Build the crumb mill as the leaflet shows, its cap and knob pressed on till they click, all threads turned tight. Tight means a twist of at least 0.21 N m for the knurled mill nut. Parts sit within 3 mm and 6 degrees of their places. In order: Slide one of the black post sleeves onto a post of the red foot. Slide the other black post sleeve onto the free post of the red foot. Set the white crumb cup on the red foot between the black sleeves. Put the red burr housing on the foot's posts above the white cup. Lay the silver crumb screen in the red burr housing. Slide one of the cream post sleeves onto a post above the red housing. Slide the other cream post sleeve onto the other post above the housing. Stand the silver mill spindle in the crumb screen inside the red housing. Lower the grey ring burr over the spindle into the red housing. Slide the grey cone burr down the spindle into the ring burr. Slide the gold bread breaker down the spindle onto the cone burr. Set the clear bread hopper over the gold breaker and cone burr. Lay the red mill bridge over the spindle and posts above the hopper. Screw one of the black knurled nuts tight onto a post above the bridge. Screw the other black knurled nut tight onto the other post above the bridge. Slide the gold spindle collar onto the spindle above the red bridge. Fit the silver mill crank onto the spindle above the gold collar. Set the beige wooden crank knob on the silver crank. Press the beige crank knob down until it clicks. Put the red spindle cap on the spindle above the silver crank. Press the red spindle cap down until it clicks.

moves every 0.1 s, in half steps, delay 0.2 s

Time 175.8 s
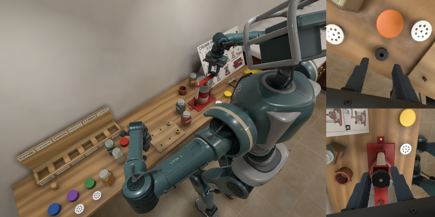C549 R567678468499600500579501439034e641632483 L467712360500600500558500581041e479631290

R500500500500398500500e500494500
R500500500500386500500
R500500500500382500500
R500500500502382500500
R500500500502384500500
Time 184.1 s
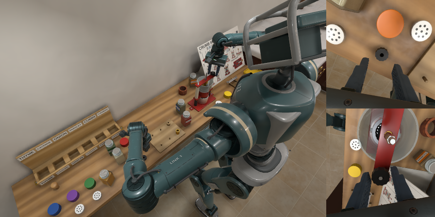C549 R567678468500600500401500514035e641632483 L467712360500600500558500582041e479631290

R500502500500382500500
R500500500500390500500
R500500500500430500500
hold
R500500500500496500500
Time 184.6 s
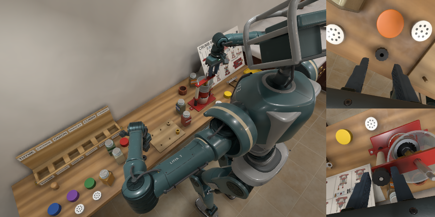C549 R567678468500600500429500430035e641632483 L467712360500600500558500582041e479631290

R500498500500500500481
hold
R500500500
hold
R502500502500508500500
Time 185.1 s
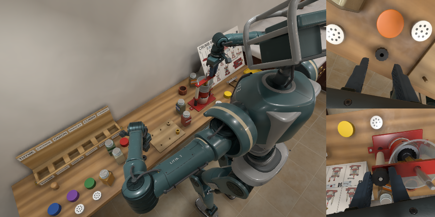C549 R567678468500600500430500428027e641632483 L467712360500600500558500582041e479631290

R502500502500546500500
R502500502500590500500e502494500
R502500502500612500500
R502500502500618500500
R502500502500618500500
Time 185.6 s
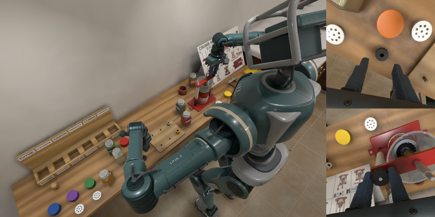C549 R567678468499600500404500472026e641632483 L467712360500600500558500582041e479631290

R502500502500618500500
R502500502500618500500e500494500
R502500502500620500500
R502500502500620500500
R502500502500618500500
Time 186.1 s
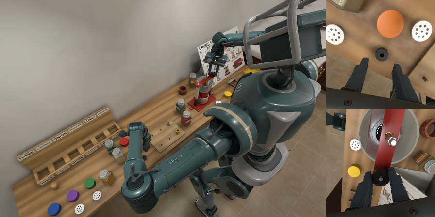C549 R567678468500600501420499560026e641631483 L467712360500600500558500582041e479631290

R502500502500618500500
R502500502500620500500
R502498502500620500500e500494500
R502498502500618500500
R502498502500618500500
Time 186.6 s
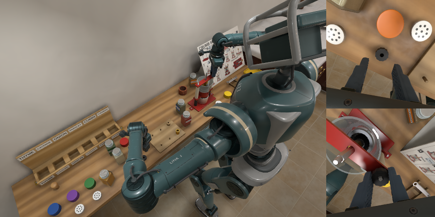C549 R567678468500600501513499599026e641632483 L467712360500600500558500582041e479631290

R502498502500618500500
R502498502500618500500
R502498502500620500500
R502498502500620500500e500492500
R502498502500618500500
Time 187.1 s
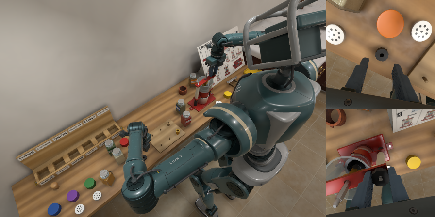C549 R567678468500600501592500539026e640632483 L466712360500600500558500582041e479631290

R502498502500618500500
R502498502500612502500
R502498502500572502500
R502498502500530500500
hold
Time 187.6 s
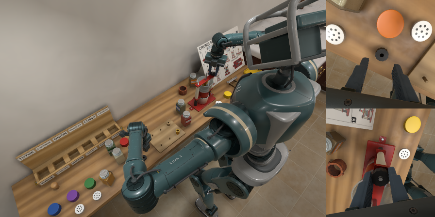C549 R567678468500600500581500442026e641631483 L466712360500600500558500582041e479631290

hold
R502498502500500500510
R502498502500500500508
hold
hold
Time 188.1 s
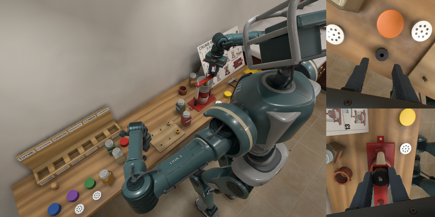C549 R567678468500600500580501439033e641631483 L467712360500600500558500581041e479631290

R498500500500494500500
R500500500500454500500
R500500500500412500500
R500502500500388500500
R500500500500384500500e500498500
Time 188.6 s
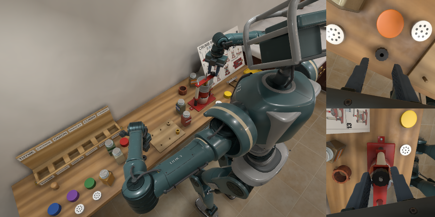C549 R568678468500600500594500467034e641632483 L467712360500600500558500582041e479631290

R500500500500384500500
R500500500500384500500
R500500500500382500500
R500500500500382500500
R500500500500384502500e502494500
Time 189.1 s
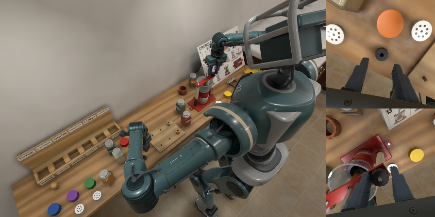C549 R567678468500600500576500565034e641632483 L467712360500600500558500582041e479631290

R500500500500384502500
R500498500500384500500
R500500500502384500500
R500500500500384500500
R500500500500384500500
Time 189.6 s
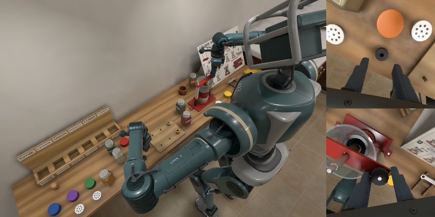C549 R567678468500600500483499598034e641632483 L467712360500600500558500581041e479631290

R500500500500382500500
R500500500500382500500e498492500
R500500500500384500500
R500500500500384500500
R500500500500384500500
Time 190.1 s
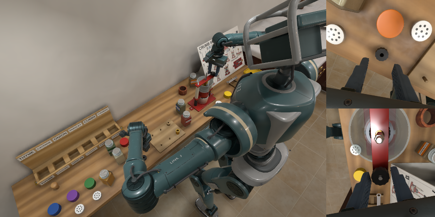C549 R567678468500600500410500544034e641631483 L467712360500600500558500582041e479631289

R500500500500384500500
R500500500500384500500
R500500500500390500500
R500500500500430500500
R500500500500472500500
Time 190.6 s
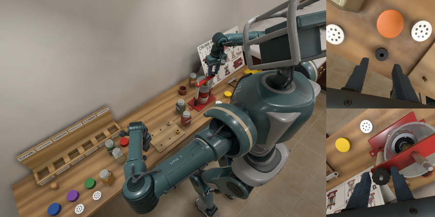C549 R567678468500600500417500445034e641632483 L467712360500600500558500582041e479631289

hold
R500500500500500500481
hold
hold
hold
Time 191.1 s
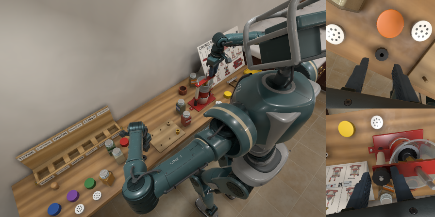C549 R567678468500600500431500428028e641632483 L467712360500600500558500582041e479631289

R502500502500508500500
R502500502500546500500e502492500
R502500502500590500500
R500500502500614500500
R500500502500618500500
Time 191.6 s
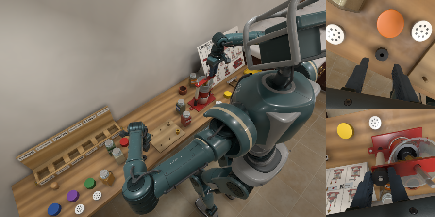C549 R567678468500600500412500453025e641631483 L467712360500600500558500581041e479631290

R500500502500618500500
R502500502500618500500
R502500502500618500500e502496500
R502500502500618500500
R502500502500620500500
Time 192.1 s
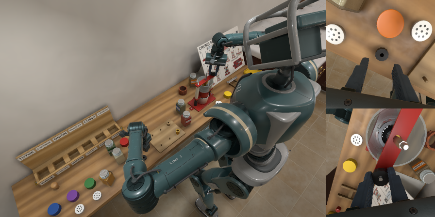C549 R567678468500600500410500543025e641632483 L467712360500600500558500582041e479631290

R502500502500620500500
R502500502500618500500
R502500502500618500500e500492500
R502498502500618500500
R502498502500620500500
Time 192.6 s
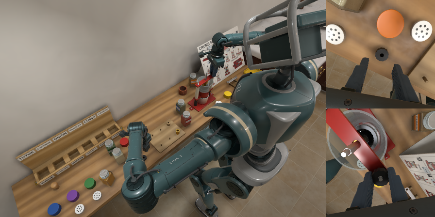C549 R567678468500600500502500600025e641632483 L467712360500600500558500582041e479631290

R502498502500620500500
R502498502500618500500
R502498502500618500500
R502498502500618500500
R502498502500618500500
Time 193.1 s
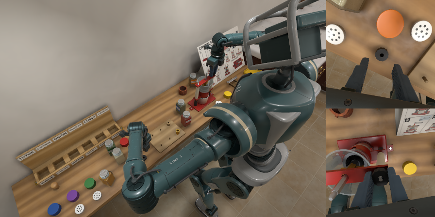C549 R567678468500600501588500548025e641632483 L467712360500600500558500581041e479631290

R502498502498620500500e502494500
R502498502498620500500
R502498502500612500500
R502498502500572500500
R500498502500530500500
